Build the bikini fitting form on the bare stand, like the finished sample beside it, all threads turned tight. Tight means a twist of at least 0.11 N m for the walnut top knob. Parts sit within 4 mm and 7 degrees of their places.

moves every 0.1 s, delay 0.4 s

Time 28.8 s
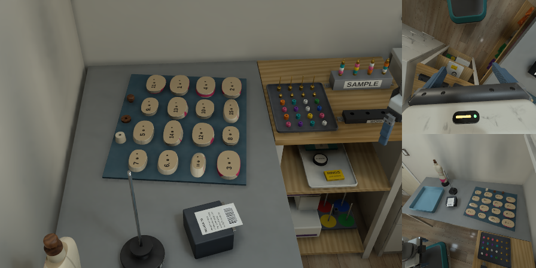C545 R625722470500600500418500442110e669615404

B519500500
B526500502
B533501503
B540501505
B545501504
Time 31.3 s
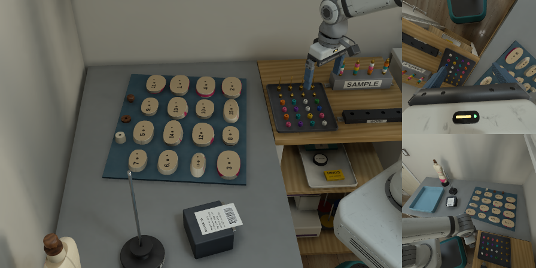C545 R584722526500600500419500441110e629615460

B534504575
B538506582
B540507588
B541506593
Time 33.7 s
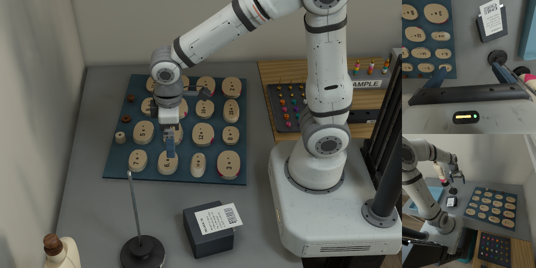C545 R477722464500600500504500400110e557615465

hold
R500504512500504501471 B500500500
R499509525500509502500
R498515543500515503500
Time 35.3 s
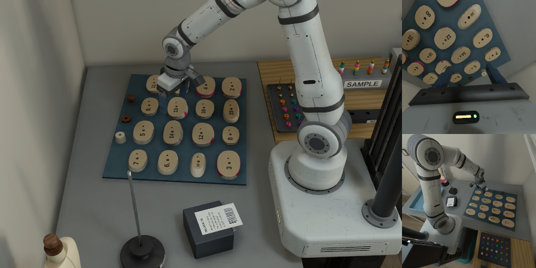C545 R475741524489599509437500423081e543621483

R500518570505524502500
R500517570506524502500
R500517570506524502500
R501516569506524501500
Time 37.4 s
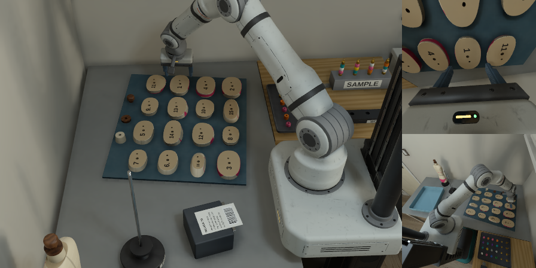C545 R476775602503594534400500507078e520659529

R500509500
hold
hold
R500499499500500500481
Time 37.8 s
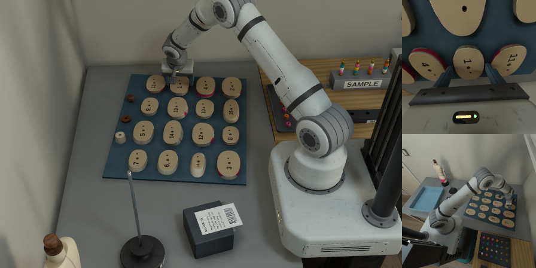C545 R476785602503594534400500507078e518665531

hold
R500500500
hold
hold
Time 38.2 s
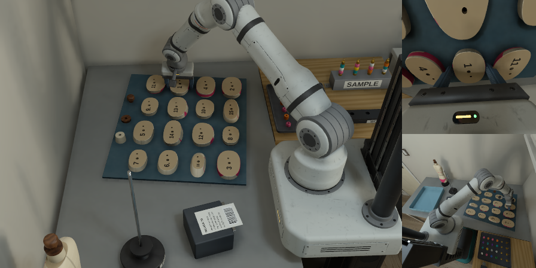C545 R476787602503594534400500507078e517666532

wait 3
R500488500
R500477498
R499468488500502500500
R497469476500503500500
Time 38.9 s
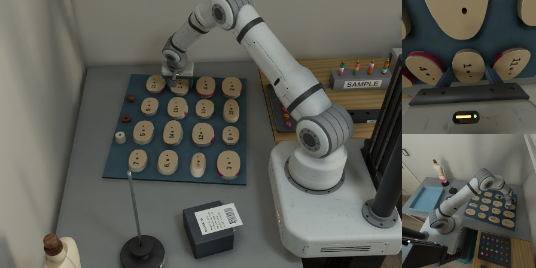C545 R476787602503594534400500507071e517666532

R494473459500505500500
R492480445500506500500
R492485436499508500500
R492486434499508500500
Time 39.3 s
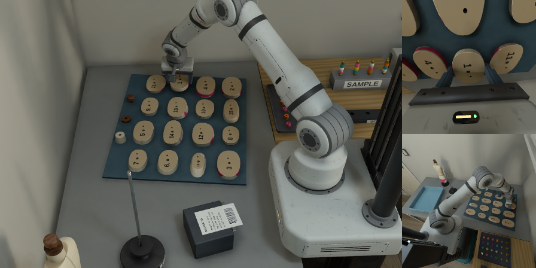C545 R476780600503594534400500507071e519661529

R492487434499508500500
R491487433499508500500
R491489433499509500500
R491490433500509500500
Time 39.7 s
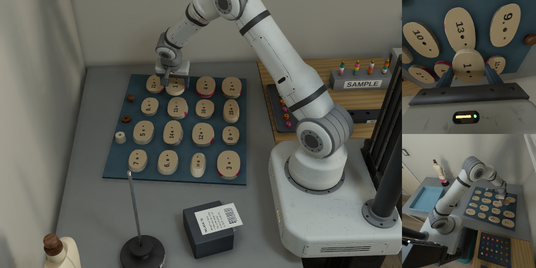C545 R473771580505594534401500516071e518649516

R492491433500509499500
R492492433499509499500
R491494433499509500500
R491496433499509500500
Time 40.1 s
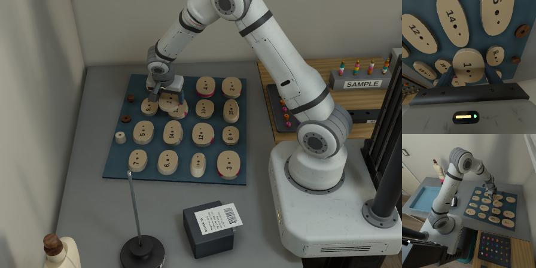C545 R470765553509594533404500527071e517641501

R491499432499510500500
R491502432499511500500
R491506432500511500500
R491510433500512500500
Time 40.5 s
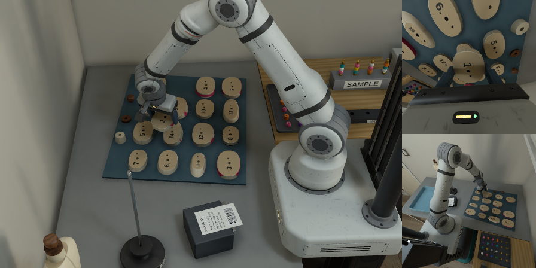C545 R467762526513594532408500539071e515636486

R491518436500513500500
R492526441499513500500
R494532452499511500500
R496535465499508500500
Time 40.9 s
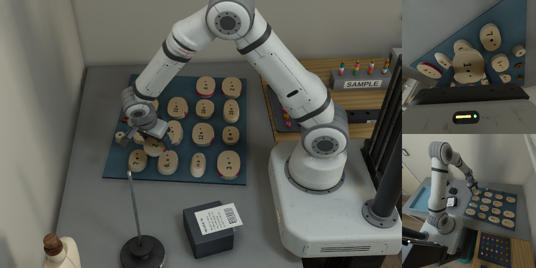C545 R463763498518594529415500552071e512636473

R497536479500505500500
R498534489500503500500
R499527495
R500519498
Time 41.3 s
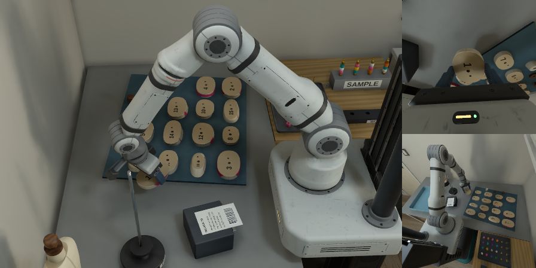C545 R461772474523594526425500566071e504643461

hold
R500503500
hold
hold
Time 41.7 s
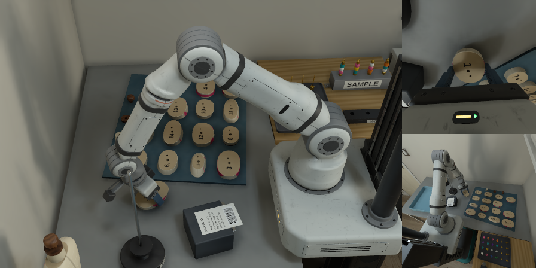C545 R460785468524594525428500570071e496652458

R500500500
R500502500
R500504500
R500500500
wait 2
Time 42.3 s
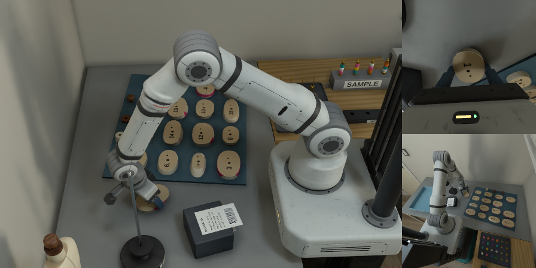C545 R460788468524594525428500569071e495654458

hold
hold
hold
R500500500500500500511
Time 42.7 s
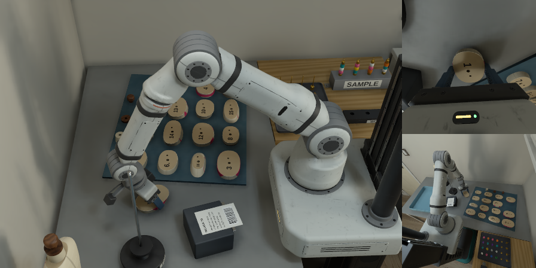C545 R460788468524594525428500569071e494654458

hold
hold
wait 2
R500497500495500505500
R500495500489500511500
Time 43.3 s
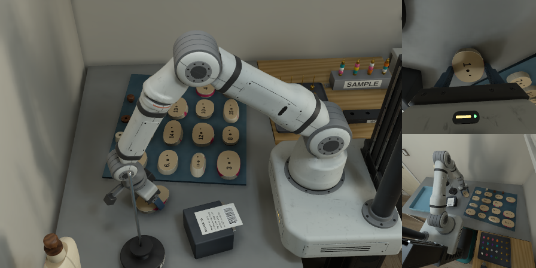C545 R460788468524594525428500569079e494654458

R501496500484501516500
R501499500481500518500
R500501500482500517500
R500499501486500514500
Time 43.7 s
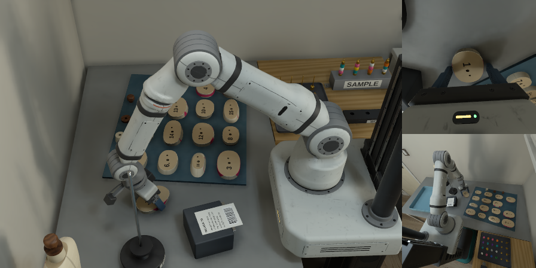C545 R459788468522595523428500569082e495653458

R500499501490500510500
R500499500491500508500
R500499500491500508500
R500498500492500508500
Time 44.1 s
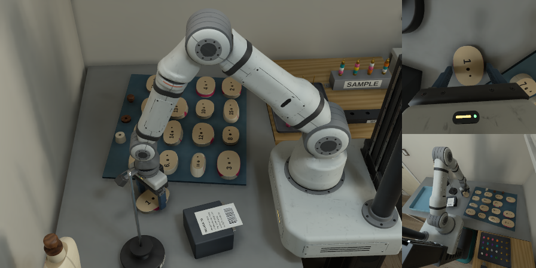C545 R460787468499600499428500570082e501646467

R501499500491500509500
R500499499490500510500
R500499500489500511500
R499498500489500511500
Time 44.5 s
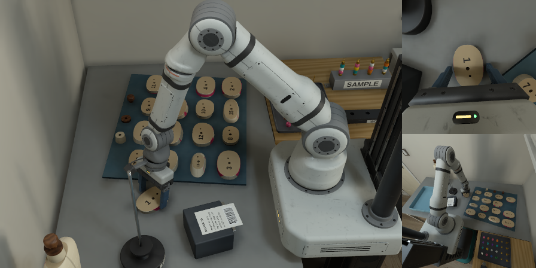C545 R460787468486598485428501570082e503644473

R499498500488500512500
R497498498484500516500
R496498497482500518500
R497499498485500515500
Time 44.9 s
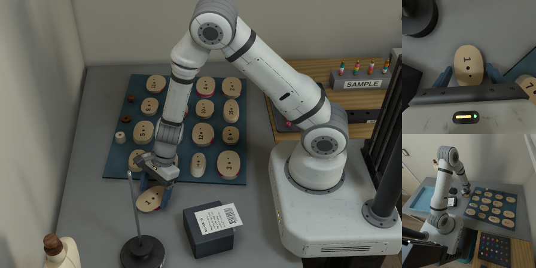C545 R460787468474592472428501570082e504644478

R498498498490500510500
R499499499495500505500
hold
R500500500
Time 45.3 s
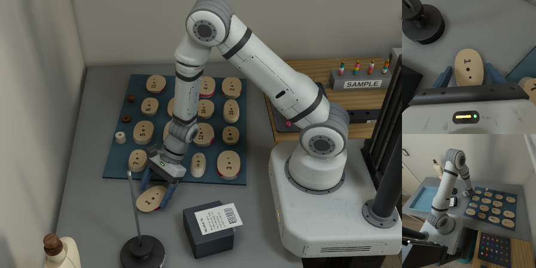C545 R459786467456577454428500570082e502649488

hold
hold
R501506500
R501510499500500500477
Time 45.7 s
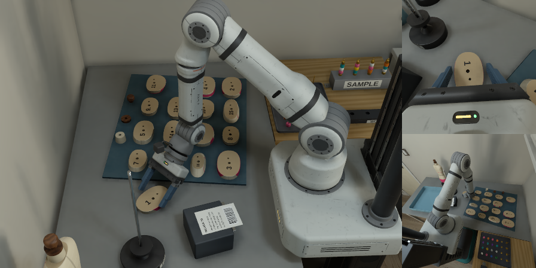C545 R459785467449568448428500570082e500653493

R501509499
hold
hold
hold
hold
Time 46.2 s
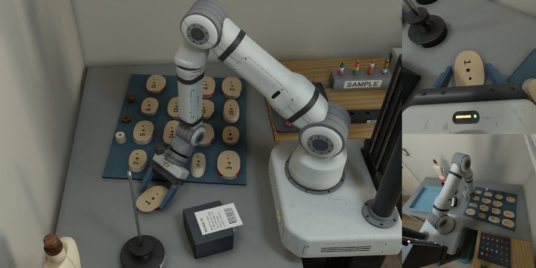C545 R459788467449568448428500570082e498655494

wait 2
R500487500
R501473499
R506458493500497500500
R511451486500493500500
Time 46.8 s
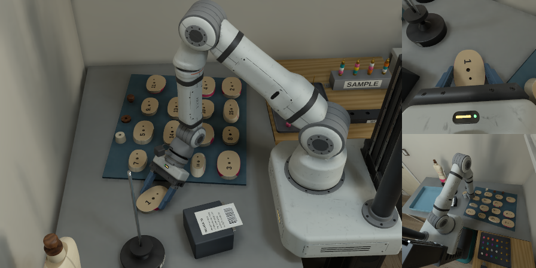C545 R459788467449568448428500570071e498656494

R517444477500488500500
R522441470500485500500
R525440467499483500500
R525440467499483500500
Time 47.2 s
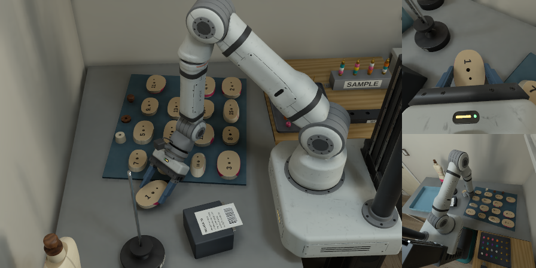C545 R460779466450568447428500569071e504648491

R525439467499483500500
R525438466500482500500
R526438467499482500500
R525438468499482500500
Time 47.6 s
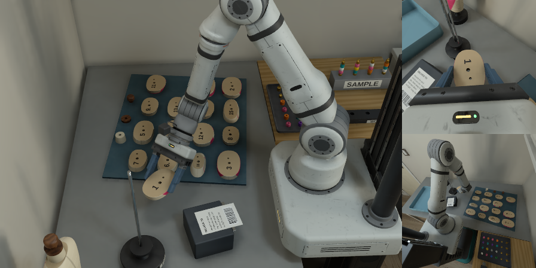C545 R468756455460569439416500554071e524629481

R524439468499482500500
R523440469499482500500
R520446473499484500500
R517455478499486499500
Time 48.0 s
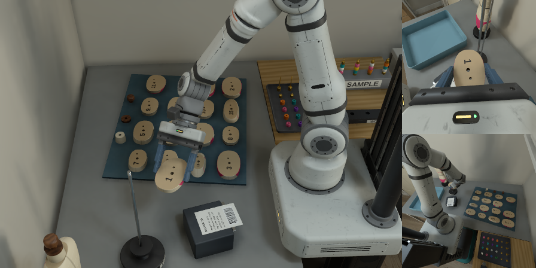C545 R479731441476569431405500532071e548617470

R512468484499490499500
R507479489499493500500
R503489495
R501496498
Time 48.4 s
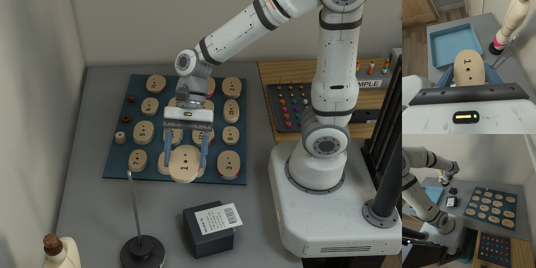C545 R488707430493569428400499509071e568614466

hold
hold
hold
R488499498501500500500
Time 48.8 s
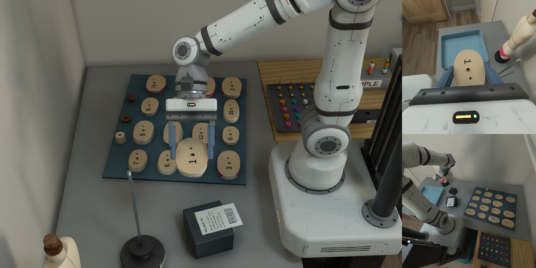C545 R492698425501568427400500499071e573614465

R475499496502500501500
R461499493502500502500
R455499492502500503500
R453498491502501503500
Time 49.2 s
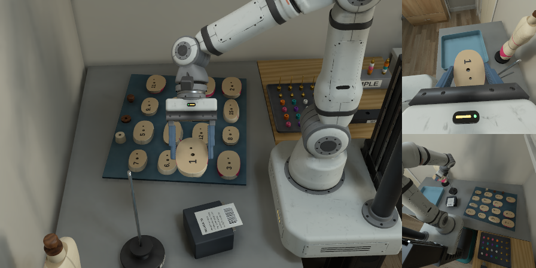C545 R492698425501568427400500499071e573614465

R453498491503501503500
R456498492502501503500
R462499493502501503500
R474504496
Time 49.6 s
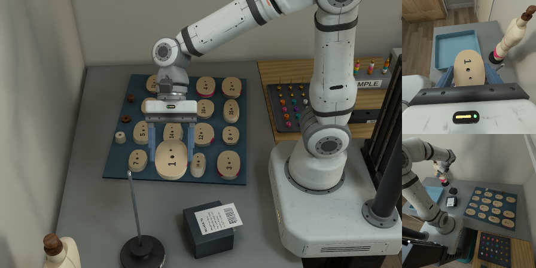C545 R478697422500570429400498498071e561614465

R486508498
hold
R499502500
hold
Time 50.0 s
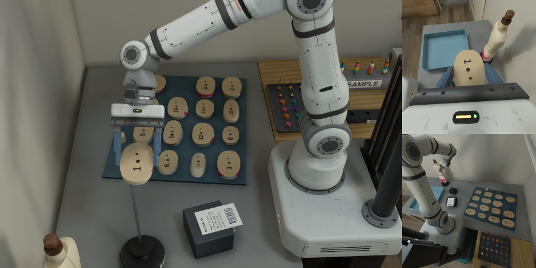C545 R460697419496573431400494499071e548617463

hold
R501501500
R502502499
R502506499
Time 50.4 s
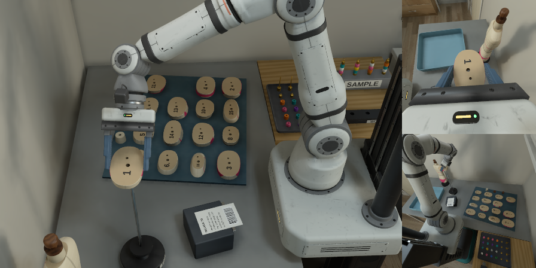C545 R457699418495573431400493500071e544618463

R501509499
R500511500
R500512500
R500515500497500496500
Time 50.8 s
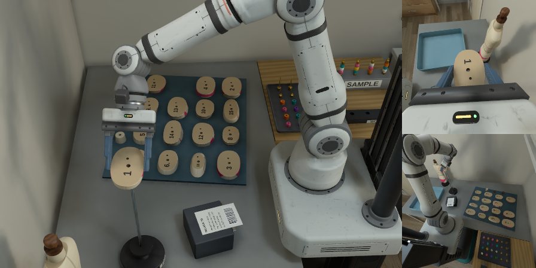C545 R457699418495573431400493500071e544618463

R500518500493500493500
R500523500494500494500
R500527500
R501534500
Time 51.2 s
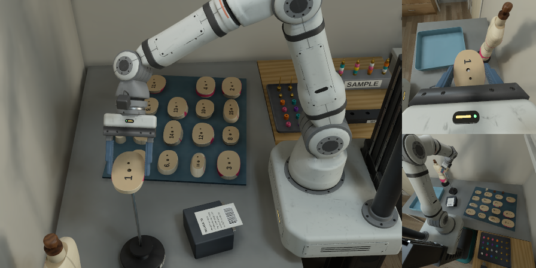C545 R457703418495573431400493500071e542619463

R501543501
R500548500
R500548500
R501548500
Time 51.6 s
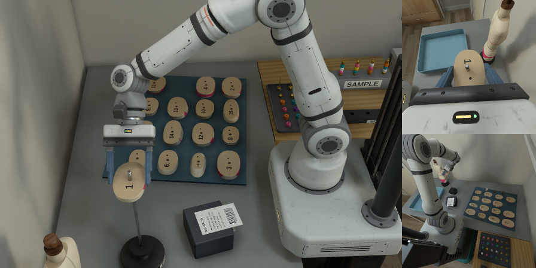C545 R457712418500568427400500500071e535622464

R501548501
R501548501
R501547500
R501547500
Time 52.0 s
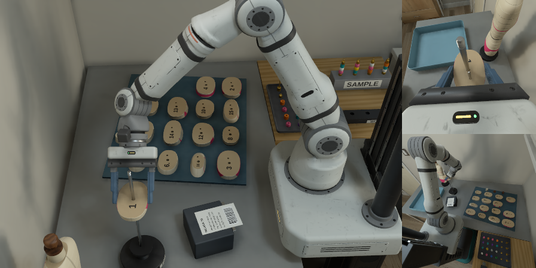C545 R457731418500568427400500500071e524627463

R501548500
R501548500
R501545500
R501529500
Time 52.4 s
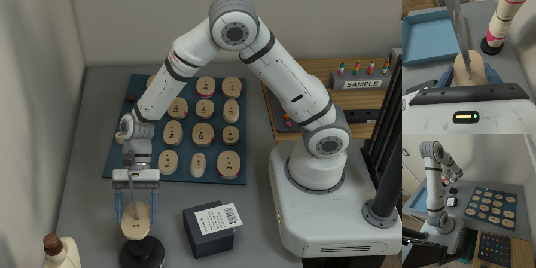C545 R457750418500568427400500500071e512636463

hold
hold
hold
R501499500
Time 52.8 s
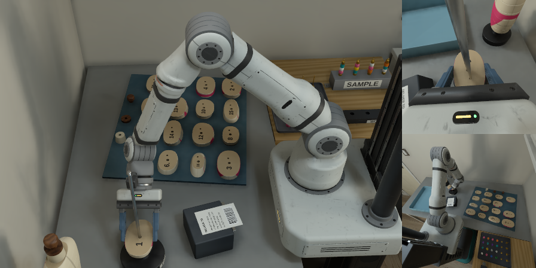C545 R457770418500568427400500500071e500648462

R501501500
R501503500
R501505500
R500500500
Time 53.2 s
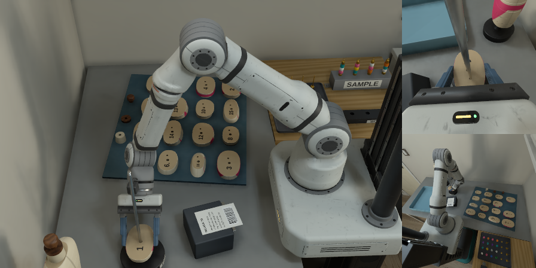C545 R457773418500568427400500500071e498650462

R501499500
hold
hold
hold
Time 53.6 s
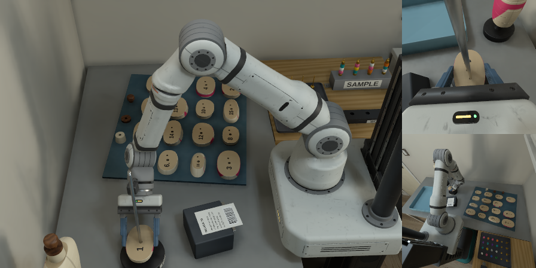C545 R457773418500568426400500500071e497650462

hold
R501499500500500500514
hold
R501498500
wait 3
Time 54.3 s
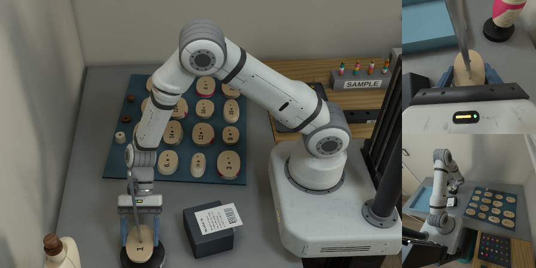C545 R457773418500568427400500500071e497650462

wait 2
R500493510
R501486522
R502478538501500500500
R505475549502500500500
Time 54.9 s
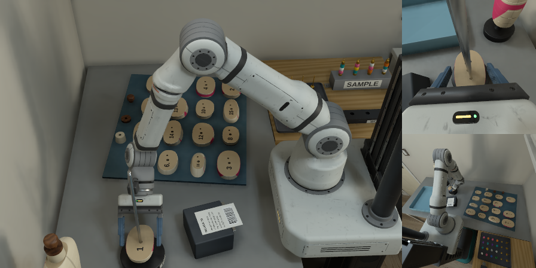C545 R457773418500568427400500500085e498650462

R511477558504500500500
R517483563506500499500
R522490564509500499500
R525495564510500500500
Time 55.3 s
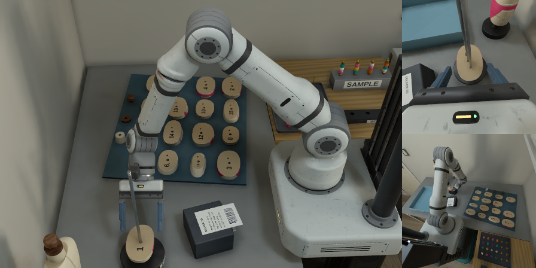C545 R457767429500569427400500500085e501646467

R527498564510500500500
R528499564510500499500
R527500564510500499500
R527500564510500500500
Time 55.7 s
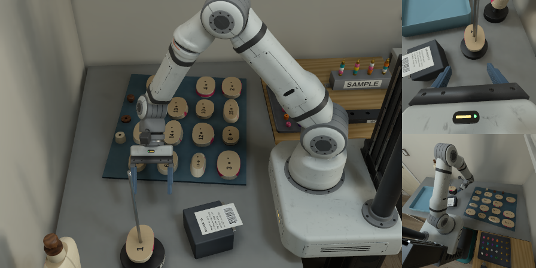C545 R464761454500575434400500500085e510638480

R527501565510500500500
R527502565511500499500
R527503565511500499500
R527503565510501500500
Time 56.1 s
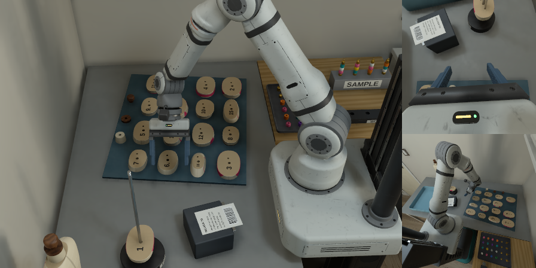C545 R475760480499583444400500501085e520634490

R527504565510501500500
R527505565510500499500
R527506565510500499500
R527506565510501499500
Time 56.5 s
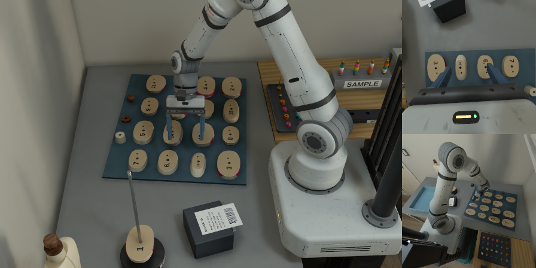C545 R486761507499590457400500502085e528632499

R527507565510501499500
R527507564510501499500
R527508565510501500500
R527509565510501500500
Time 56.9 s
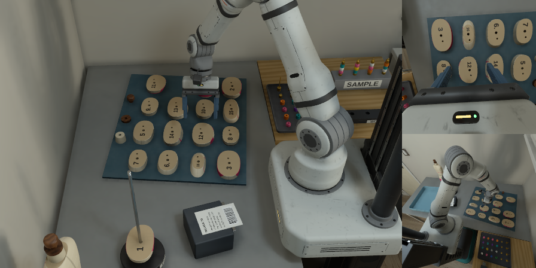C545 R497762533499595468400500503085e534633508

R527510565509500499500
R527510565509500499500
R527511563509501499500
R526513560509501500500
